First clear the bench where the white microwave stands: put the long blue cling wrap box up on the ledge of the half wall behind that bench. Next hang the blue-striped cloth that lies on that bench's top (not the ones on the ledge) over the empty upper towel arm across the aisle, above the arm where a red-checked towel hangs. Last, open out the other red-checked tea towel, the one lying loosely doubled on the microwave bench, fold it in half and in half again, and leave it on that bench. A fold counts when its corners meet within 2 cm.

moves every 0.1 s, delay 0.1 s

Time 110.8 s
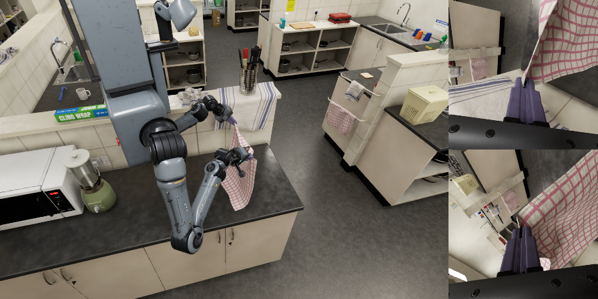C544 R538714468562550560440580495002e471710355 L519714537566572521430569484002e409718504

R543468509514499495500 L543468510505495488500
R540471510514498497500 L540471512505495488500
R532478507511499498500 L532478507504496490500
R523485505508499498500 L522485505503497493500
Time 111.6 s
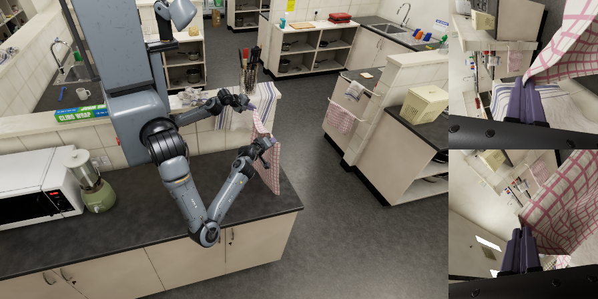C544 R560697473564528572446583515002e482708359 L542697542577554534448584485002e421711523

hold
R497501500 L497501499
R484506496497500502500 L484505496
R469511492494500504500 L469511493499501500500
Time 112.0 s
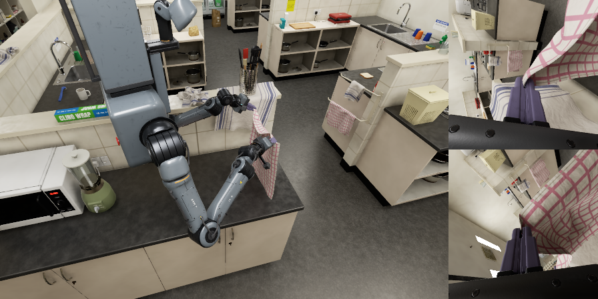C544 R559697473564529572446583514002e480708358 L541697542577554534448584485002e418712523

R458516490492499506500 L458517490
R453520489491499507500 L453521488498501500500e447508498
R452525489491498507500 L452525488498500501500e445505497
R453529488491497507500 L454528488497500502500e447502493
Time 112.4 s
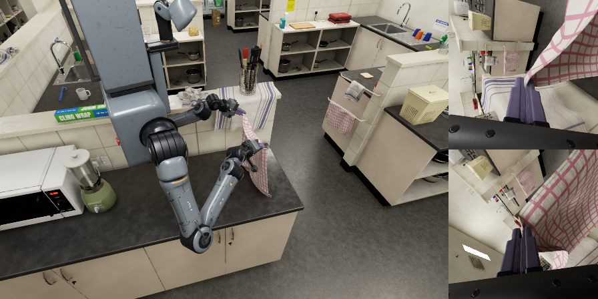C544 R540705468559543568439579504002e471708351 L522705537577555532448584484002e396716521

R456532488491496507500 L457532489496499504500e450498494
R458535490492495508500 L458536491496499505500e453495493
R460539491493495508500 L460539490496498506500e457493491
R461541491493494507500 L461541490496498507500e461492490
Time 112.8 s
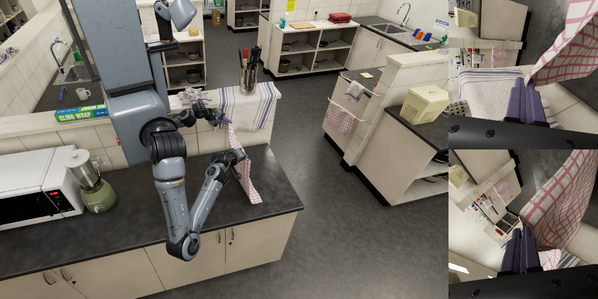C544 R521720463549558565430571489002e462705343 L503720532573561529443579479002e375714517

R461542490493494507500 L462541491495498508500e463490490
R462542490493494507500 L462542491495498508500e465489490
R462541491493495507500 L462542491495498508500e467487490
R462542490493496507500 L462542491495499509500e470487491
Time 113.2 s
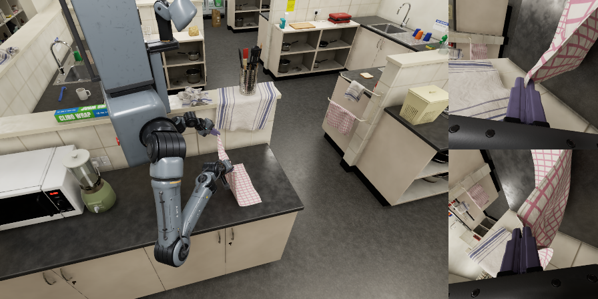C544 R504738458537569562425562476002e454702338 L486739528565571527435570471002e359709512

R462542490493497507500 L462542491495500510500e473486493
R463543490493499508500 L463543491495501510500e476487494
R463543491493501508500 L464543491495502511500e480488495
R463543490492502508500 L464544491495504512500e485490496
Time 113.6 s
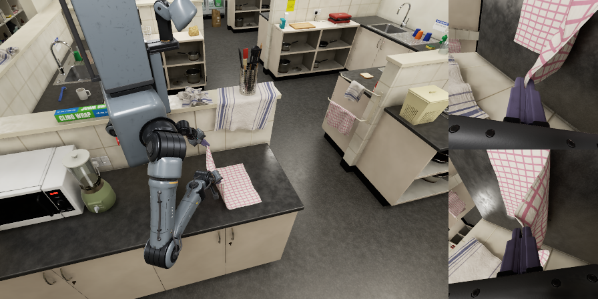C544 R488757454527579555420550468002e446701338 L469757524554582521425558467002e349703509

R465543490492504508500 L464544492494505512500e489493497
R466544490492506509500 L464544492494506513500
R466544491491507508500 L464544492495507514500
R465543490491507508500 L465543492495508513500
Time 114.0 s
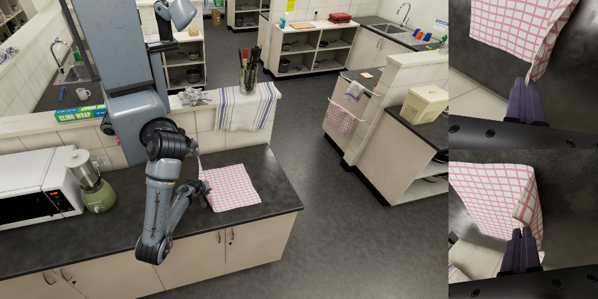C544 R472777449520588543412535469002e437703343 L453777520539592510413540470002e345701508

R464542490492507507500 L465542493496506511500e499499502
R465539489492506505500 L465540493498504509500
R467535490493505503500 L466536493499503506500
R469532490493504501500 L467532493501501503500
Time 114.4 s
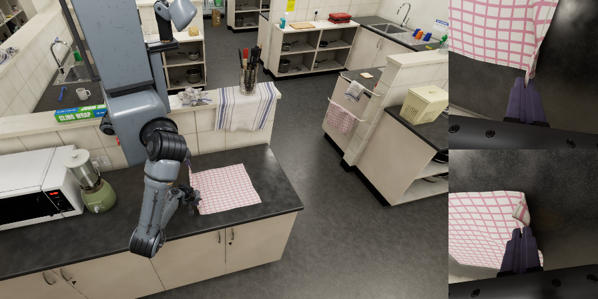C544 R457795444516594530407524474002e430705350 L438795516525597503406525475002e344700509

R469530491494503500500e484503517 L468529494502499501500
R470528491495502500500 L469527494503499499500
R475523492496502499500 L474523495503499499500
R482516494496502499500 L481517496503499499500
